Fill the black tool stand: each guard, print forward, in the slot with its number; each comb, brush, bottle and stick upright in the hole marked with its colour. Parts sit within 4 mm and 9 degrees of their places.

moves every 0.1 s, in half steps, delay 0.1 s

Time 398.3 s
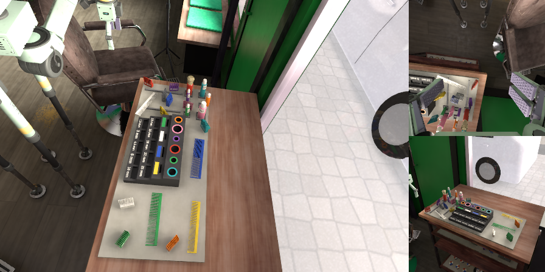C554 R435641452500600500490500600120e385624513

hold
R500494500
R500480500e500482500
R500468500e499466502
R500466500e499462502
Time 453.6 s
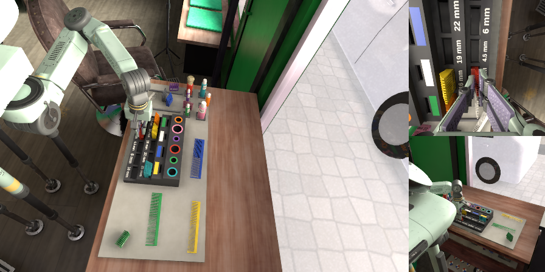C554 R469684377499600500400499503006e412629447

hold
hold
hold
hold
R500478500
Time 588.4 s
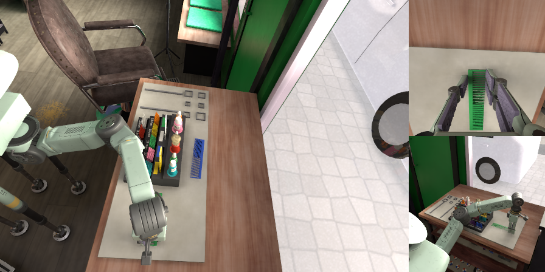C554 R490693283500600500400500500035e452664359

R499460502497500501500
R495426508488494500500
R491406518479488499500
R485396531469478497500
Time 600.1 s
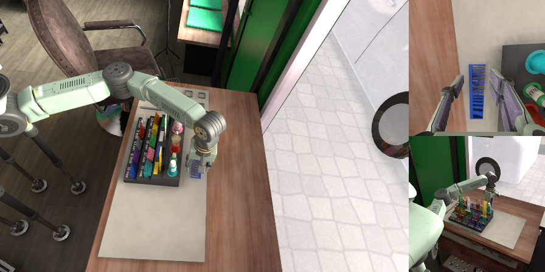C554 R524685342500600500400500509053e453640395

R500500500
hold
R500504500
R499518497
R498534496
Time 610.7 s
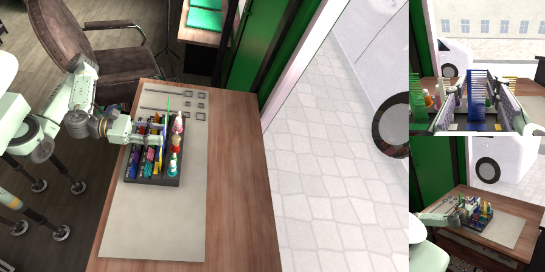C554 R488654354600500496496499400041e402673441

R500502500500500500508
hold
hold
hold
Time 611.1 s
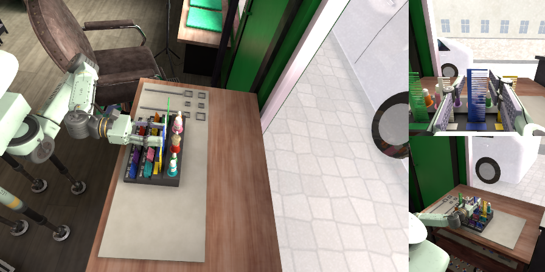C554 R488654354600500496496499400049e402673441

hold
R497480501
R490458501
R478436501
R468422501500498500508
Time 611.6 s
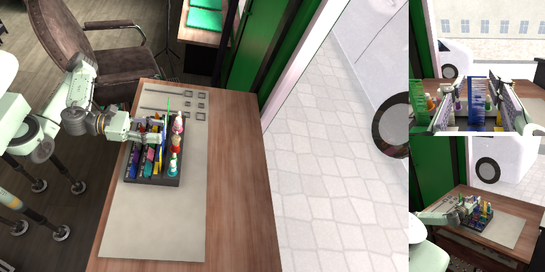C554 R487648354600500496496499400049e401672441

R451416502
R437416503500500500514e467464493
R432426502
R437436503500500500505
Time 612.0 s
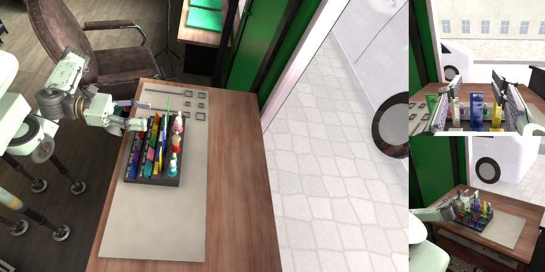C554 R475631355600500496496499400063e396664439

R451452502
R467468503
R486484500
R496494500
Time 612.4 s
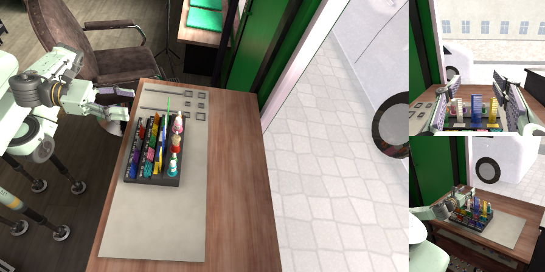C554 R466622355600500496496499400065e392660438

R500500500
hold
hold
hold
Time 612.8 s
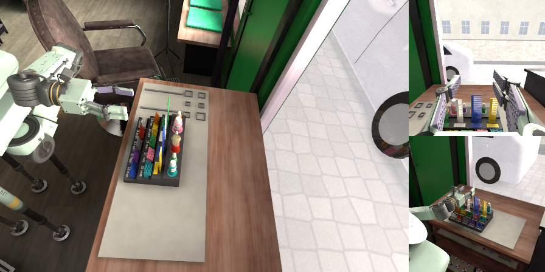C554 R466622355600500496496499400065e392660438

hold
hold
hold
hold
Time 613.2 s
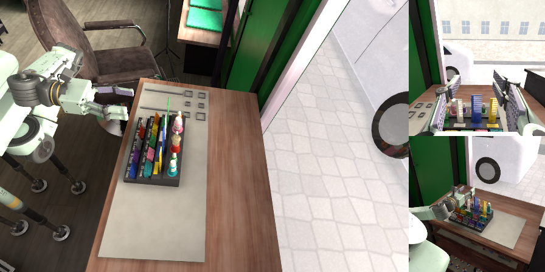C554 R466622355600500496496499400065e392660438

done
